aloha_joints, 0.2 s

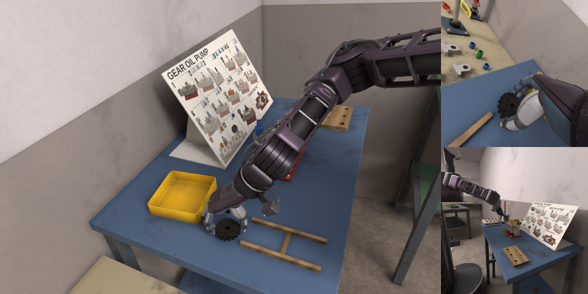R joints 69 37 -101 106 29 -55 71, 494 -54 23, 0 0 -100, 94 34 0, 48, tips 13 7 105, 20 67 105, 5 68 105, -8 34 52, -17 33 47. Torso joints 739. Base. Camera 281 299 518, 41 -71 -57, -89 -44 -10
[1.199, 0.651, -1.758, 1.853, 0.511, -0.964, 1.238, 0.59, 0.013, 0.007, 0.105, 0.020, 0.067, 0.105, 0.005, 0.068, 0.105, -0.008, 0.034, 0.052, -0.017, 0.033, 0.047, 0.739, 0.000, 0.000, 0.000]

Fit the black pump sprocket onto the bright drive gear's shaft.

[1.229, 0.666, -1.746, 1.891, 0.546, -0.992, 1.227, 0.41, 0.014, 0.026, 0.103, 0.019, 0.056, 0.103, 0.005, 0.058, 0.103, -0.008, 0.034, 0.050, -0.017, 0.033, 0.045, 0.739, 0.000, 0.000, 0.000]
